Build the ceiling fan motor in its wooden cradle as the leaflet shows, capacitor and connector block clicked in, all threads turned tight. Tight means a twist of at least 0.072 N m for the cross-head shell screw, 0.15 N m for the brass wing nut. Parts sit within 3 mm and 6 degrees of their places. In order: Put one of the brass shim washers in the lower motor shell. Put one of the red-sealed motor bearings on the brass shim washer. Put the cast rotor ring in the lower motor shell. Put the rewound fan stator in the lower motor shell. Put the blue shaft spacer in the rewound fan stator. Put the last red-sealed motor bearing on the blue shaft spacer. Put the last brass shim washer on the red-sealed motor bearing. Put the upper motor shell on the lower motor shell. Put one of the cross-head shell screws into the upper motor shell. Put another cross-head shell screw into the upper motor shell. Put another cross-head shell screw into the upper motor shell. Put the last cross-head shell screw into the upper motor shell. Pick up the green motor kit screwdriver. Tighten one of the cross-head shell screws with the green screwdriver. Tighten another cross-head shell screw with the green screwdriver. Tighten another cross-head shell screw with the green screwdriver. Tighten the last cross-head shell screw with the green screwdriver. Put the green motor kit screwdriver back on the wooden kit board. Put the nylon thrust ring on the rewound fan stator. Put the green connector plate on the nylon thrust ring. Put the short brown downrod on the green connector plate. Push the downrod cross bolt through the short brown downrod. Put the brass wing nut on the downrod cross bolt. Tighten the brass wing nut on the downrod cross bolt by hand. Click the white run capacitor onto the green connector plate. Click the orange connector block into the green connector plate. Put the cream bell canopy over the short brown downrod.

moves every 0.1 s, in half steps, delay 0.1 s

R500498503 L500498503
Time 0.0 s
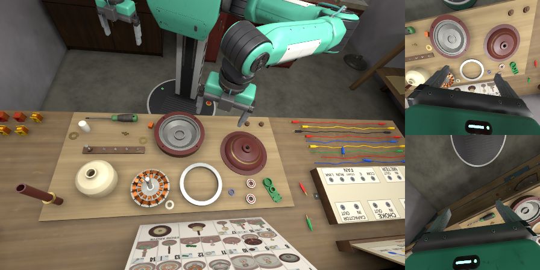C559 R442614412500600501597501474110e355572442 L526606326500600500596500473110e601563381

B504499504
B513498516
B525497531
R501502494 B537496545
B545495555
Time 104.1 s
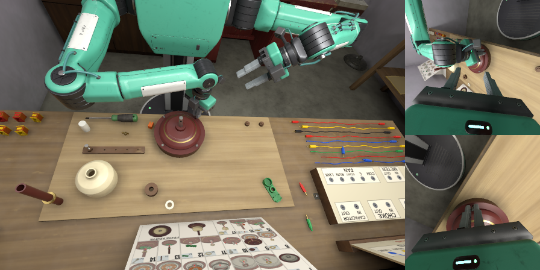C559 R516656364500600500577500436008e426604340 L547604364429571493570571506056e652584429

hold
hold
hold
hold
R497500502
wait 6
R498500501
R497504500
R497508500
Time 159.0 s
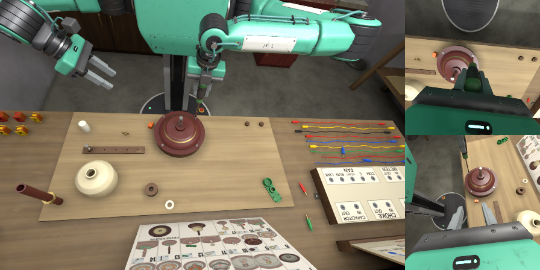C559 R447611355567574506509500400044e336592404 L516623362499600500598501521029e608559370

L501500504500388500500
L502502503500394500500
L502506503500436500500
L501510502500492500500
L502506503498550501500
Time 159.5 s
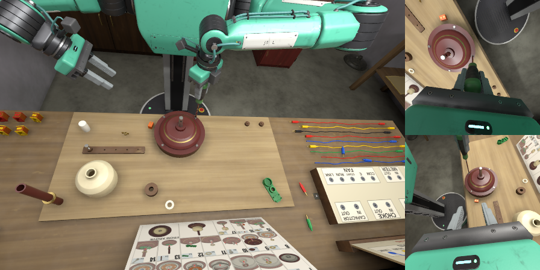C559 R447611355567574506509500400044e336592404 L516624363500600500564500577029e607554371

L501504502498592501500e505524494
L500504500500612500500
L500504500500614500500
L497504502499618498500e499526488
L499504506497616500500
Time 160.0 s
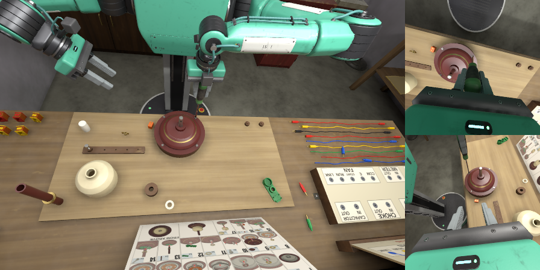C559 R447611355567574506509500400044e336593404 L515624362500600500600500493029e608560369

L502504503498618501500
L500504503500616500500
L501504502500616500500e500524493
L499504506499616498500
L502504506497616500500
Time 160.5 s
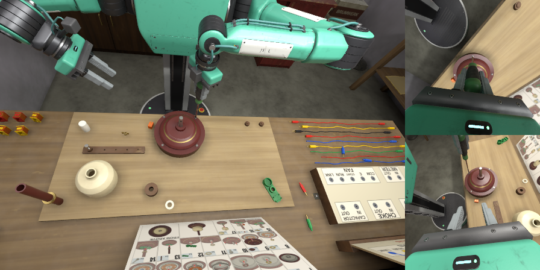C559 R447611355567574506509500400044e336592404 L515624363500600500542500409029e608566367

L502504503500616500500
L502504503500614500500e501528494
L502504503500616500500
L503504508497616500500e502524496
L505504504498616501500e502522499
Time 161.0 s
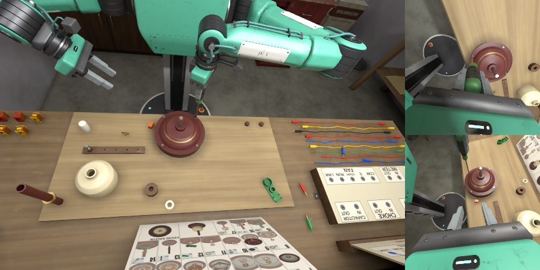C559 R447611355567574506509500400044e336592404 L515624364500600500441500419029e608573366

L504504502500616500500
L506504501500616500500
L502504503499616498500e502520496
L502504503499616498500
L504504499500616500500
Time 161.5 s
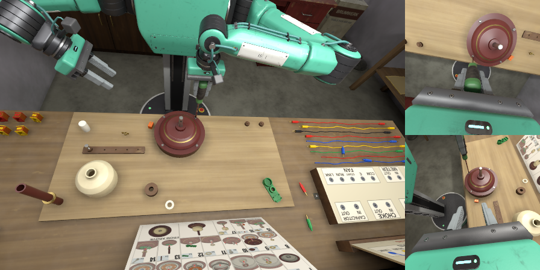C559 R447611355567574506509500400044e336592404 L516624364500600500401500513029e608577365

L504504499500608500500
L505504504498568501500
L502504503498526501500
hold
hold
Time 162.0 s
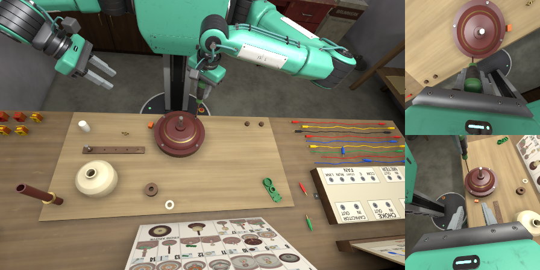C559 R447611355567574506509500400044e336592404 L516624364500600499420500559029e608581365

L501496502500496500500e501492502
L503490500501484502500
L501488502501446502500
L498492504500408500500
L499498506500390500500e498480501
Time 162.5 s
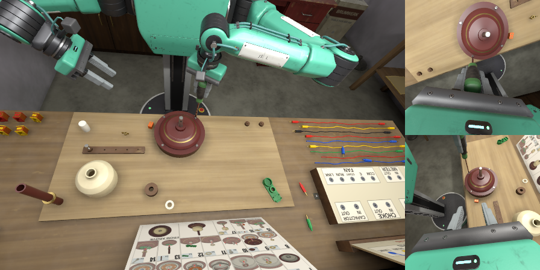C559 R447611355567574506509500400044e336593404 L516623364500600500403500525029e608578365

L501498502501386502500
L501498502501386502500e501480504
L500498503500386500500
L498498501500386500500e497478502
L500498500501386502500
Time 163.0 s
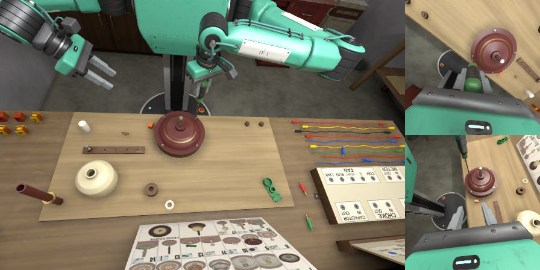C559 R447611355567574506509500400044e336592404 L515623364500600500430500428029e608572366

L500498500501386502500e502476506
L503498500501388502500
L500498500500386500500
L501498502500388500500e498478504
L503498500501386502500
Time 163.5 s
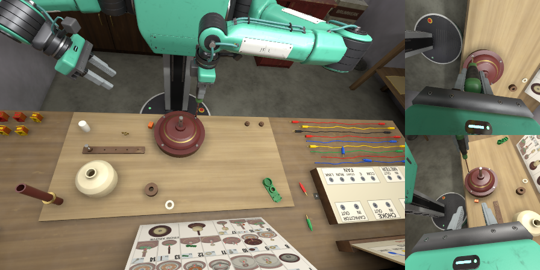C559 R447611355567574506509500400044e336592404 L515623363500600500529500404029e608565368

L503498500501388502500e501476509
L503498500501386502500
L502498499501384502500
L504498499501388502500e500474510
L506498501501388502500
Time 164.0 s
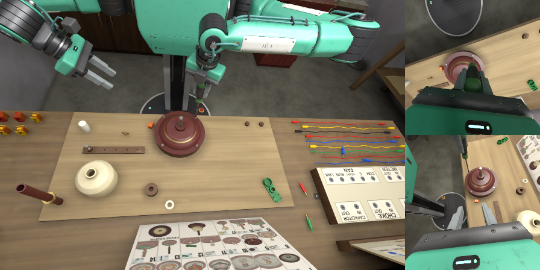C559 R447611355567574506509500400044e336593404 L515623362500600500598500478029e608559370

L502498503500386500500
L502498503500388500500
L506500501501388502500e498474511
L505502504500396503500
L502506503500438500500
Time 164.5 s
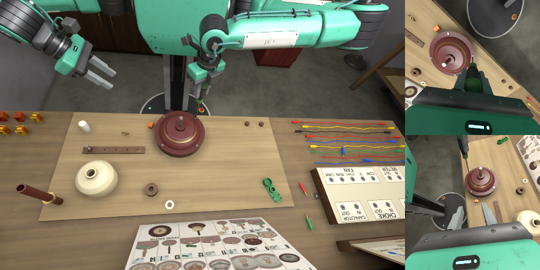C559 R447611355567574506509500400044e336592404 L516623363499600500568500573029e607552373

L502510503500492500500
L500506500500548500500
L500504500500590500500e503524490
L501504502498612501500
L498504504497616500500
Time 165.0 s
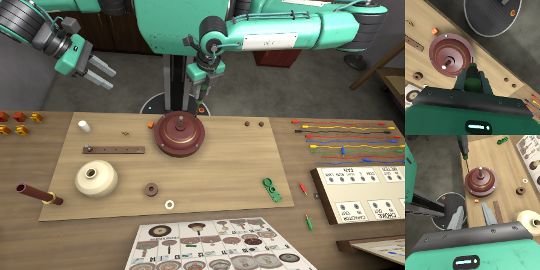C559 R447611355567574506509500400044e336592404 L516624362500600500594500535029e608555371

L499504506497618500500e499530488
L500504500500614500500
L501504502500614500500
L501504502500618500500e499528491
L500504507497616500500
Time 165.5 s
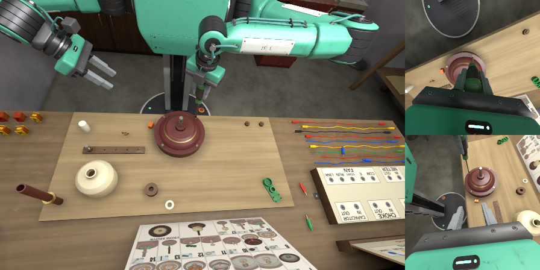C559 R447611355567574506509500400044e336592404 L515624363500600500576501435029e608562369

L500504507497616500500
L501504504499616498500e499528491
L504504502500618500500
L502504503500614500500e504526495
L501504504499616498500
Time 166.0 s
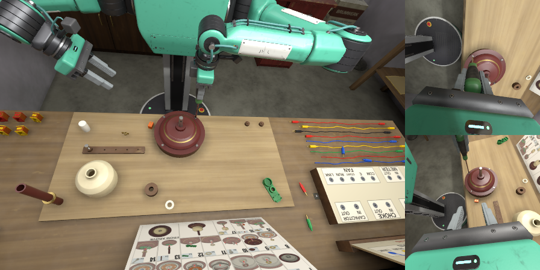C559 R447611355567574506509500400044e336593404 L515624363500600500480500402029e608568367

L501504504499616498500
L504504502500618500500e505526497
L506504505498616501500
L505504504498616501500
L506504501500616500500e503526498
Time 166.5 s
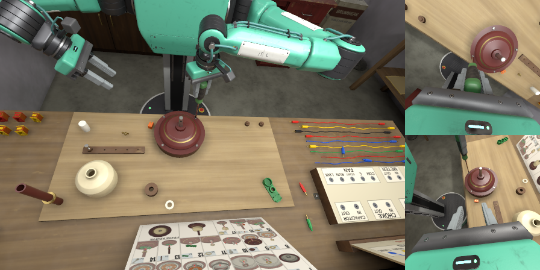C559 R447611355567574506509500400044e336592404 L515624364500600499405500470029e608574366

L506504501500616500500
L504504499500618500500
L501504502499608498500e502518496
L503504500500568500500
hold
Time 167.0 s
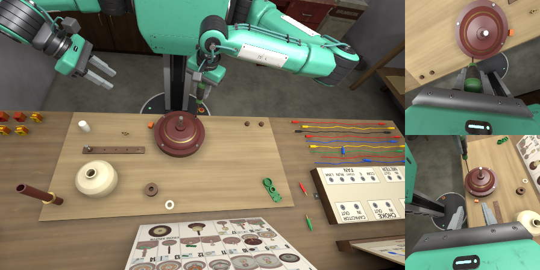C559 R447611355567574506509500400044e336592404 L516624363500600500419500558029e608578365

hold
L502504503498502501500
hold
L502504503
L501502502500500500500
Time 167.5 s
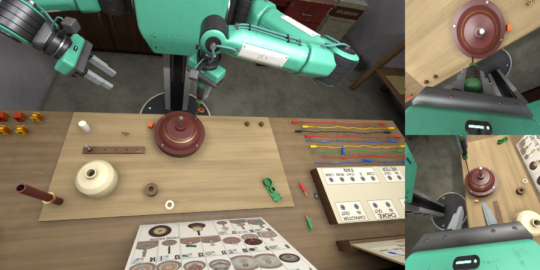C559 R447611355567574506509500400044e336592404 L516624364500600499420500560029e609578365

L501496502500494500500
L500490503500482500500
L501488502501446502500
L501492502501408502500
L500498503500392500500e500478503
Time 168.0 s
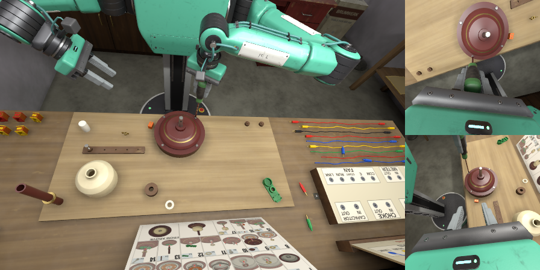C559 R447611355567574506509500400044e336592404 L516623364499600500403499525029e609576366

L500498503500386500500
L501498502501388502500
L501498502501386502500e502476506
L498498504500388500500
L497498502500386500500
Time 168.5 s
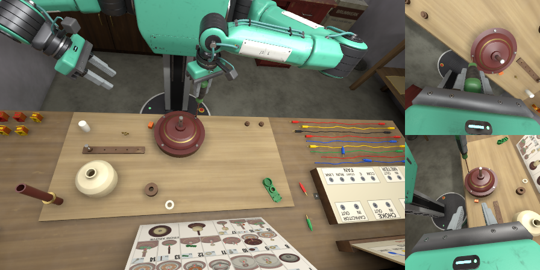C559 R447611355567574506509500400044e336592404 L515623364500600500431500428029e608569367

L500498500501386502500e502480506
L502498499501386502500
L504498499501388502500
L503498500501388502500e500478507
L501498502500388500500
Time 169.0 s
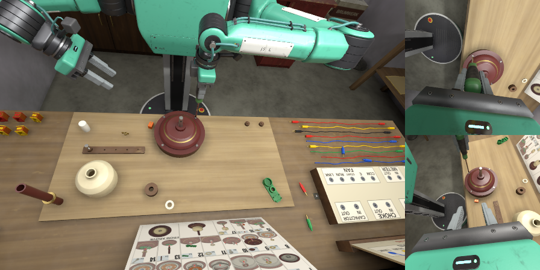C559 R447611355567574506509500400044e336593404 L515623363499600500529500404029e608564368

L500498500500388500500
L503498500501386502500e499476508
L503498500501384502500
L504498499501386502500
L506498501501386502500e498472511
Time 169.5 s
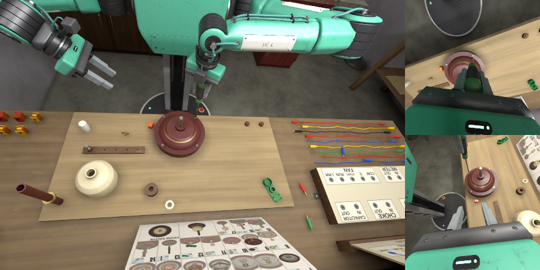C559 R447611355567574506509500400044e336592404 L515623362500600500598500479029e608557370

L506498501501388502500
L502498503500386500500
L502500503500386500500e495472511
L502502506498394501500
L503506505498436501500
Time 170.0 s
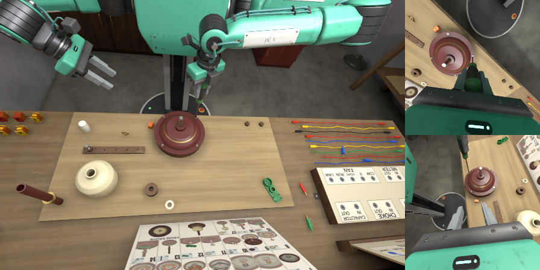C559 R447611355567574506509500400044e336592404 L516623362500600500575500567029e607551373

L503510500501490502500
L503506500500548500500
L500504500500592500500e504528488
L500504500500612500500
L497504502499616498500e502530486
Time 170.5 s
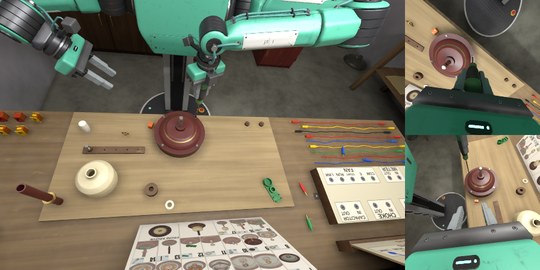C559 R447611355567574506509500400044e336592404 L516624362500600500594500534029e607553372

L499504506497616500500
L502504503498616501500e501530492
L501504502500616500500
L501504502500618500500
L498504504499618498500e502528489
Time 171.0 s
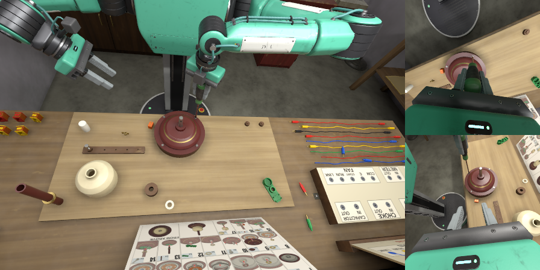C559 R447611355567574506509500400044e336592404 L515624363500600500575500434029e608561369

L498504504499614498500
L502504506497616500500
L503504505498616501500e505526497
L502504503500616500500
L504504502500616500500
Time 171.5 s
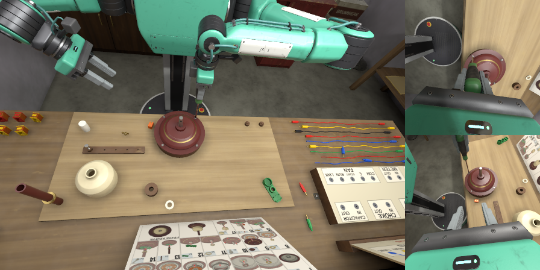C559 R447611355567574506509500400044e336592404 L515624363500600500490500400029e608565368

L504504502500618500500e504528495
L505504504498618501500
L503504505497616500500
L503504505497616500500e502524496
L504504499500616500500
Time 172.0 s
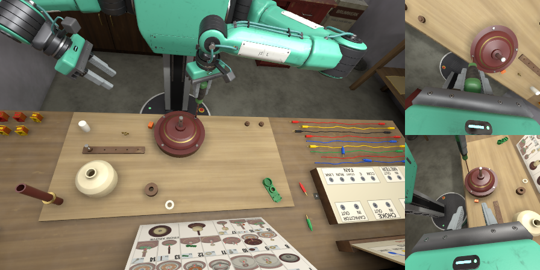C559 R447611355567574506509500400044e336592404 L515624364500600500404500471029e608572366

L506504501500614500500
L507504503498616501500e503522500
L506504501498608501500
L503504500500570500500
hold
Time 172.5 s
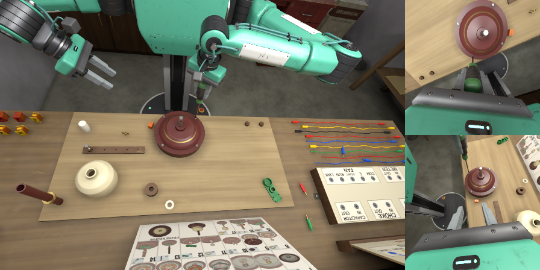C559 R447611355567574506509500400044e336593404 L516625363499600500419500558029e609577366

hold
hold
L501496502500496500500
L501490502500482500500
L500488503500446500500
L499494506500408500500e500478503
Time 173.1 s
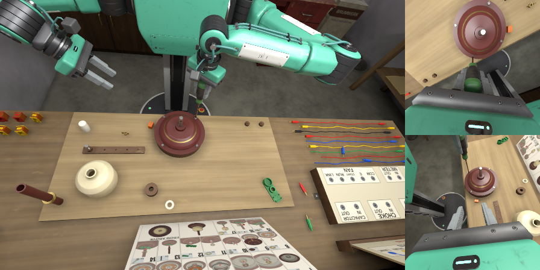C559 R447611355567574506509500400044e336593404 L516624363500600500414500551029e608576366

L498498504500390500500
L501498502501388502500
L501498502501386502500e502478506
L498498501500388500500
L500498503500386500500
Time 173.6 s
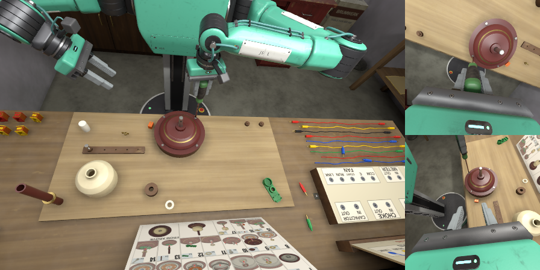C559 R447611355567574506509500400044e336593404 L515623364500600500412500453029e608569367

L500498500501388502500e502480506
L503498500501386502500
L501496502500386500500
L500498503500388500500e498478504
L502498499501388502500
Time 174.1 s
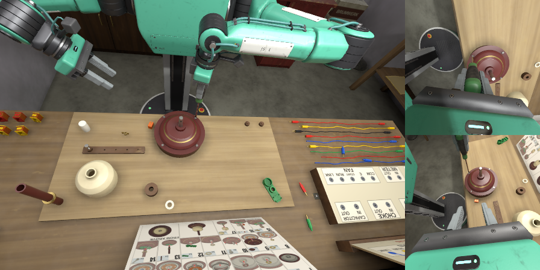C559 R447611355567574506509500400044e336593404 L515623363500600500498500400029e608563368

L502498499501386502500e499474508
L504498499501386502500
L501498502500386500500
L501498502500386500500e496472508
L504498499501386502500
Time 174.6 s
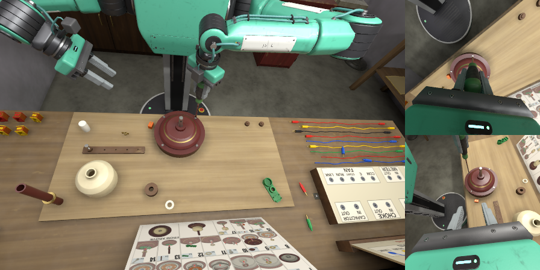C559 R447611355567574506509500400044e336593404 L515623363500600500586500449029e607556370

L504498499501386502500
L506498501501388502500e495472511
L502498503500388500500
L502500506498386501500
L506502505500394503500e498474514
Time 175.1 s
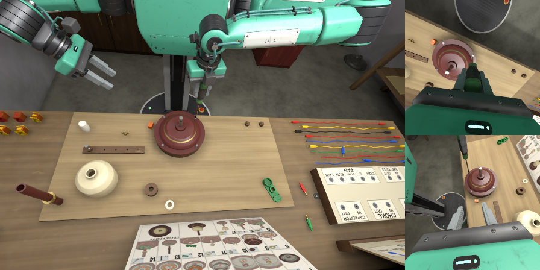C559 R447611355567574506509500400044e336592404 L516623362500600500587500550029e606549373

L506506501501438502500
L501510502500490500500
L500508500500550500500
L500504500500592500500
L500504500500610500500e506532488
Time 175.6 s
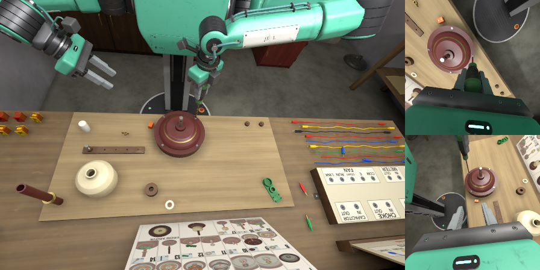C559 R447611355567574506509500400044e336592404 L516625363500600500579500561029e606550373

L501504502498616501500
L499504506497616500500
L499504506497616500500e501530487
L498504504499616498500
L501504502500616500500
